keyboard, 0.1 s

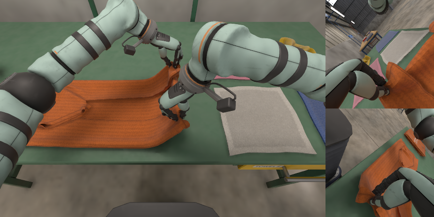R 36 354 210, 21 98 0, -98 21 0, 3, tips 12 27 105, 17 42 105, 8 44 106. L 35 354 410, 21 98 0, -98 21 0, 0, tips 13 -29 105, 18 -41 105, 7 -42 105. Base. Head 0 45. Camera 1293, 0 83 55, 100 0 0

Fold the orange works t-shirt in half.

R> a8 r12 l2 x3 L> a8 r11 l2
